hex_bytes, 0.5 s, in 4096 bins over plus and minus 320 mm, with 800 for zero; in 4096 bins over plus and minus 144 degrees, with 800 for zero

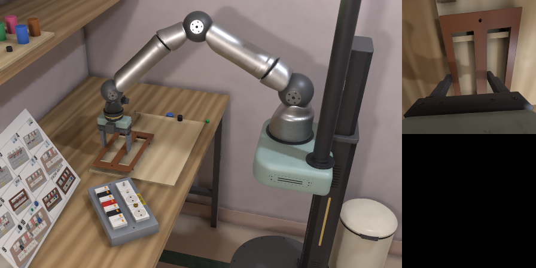R -284 958 1437, 0 100 0, 97 0 -25, 84. Base. Camera 996, 1 53 85, 100 -2 0

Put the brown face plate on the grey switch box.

7FE8027C58008007FE54E800800800
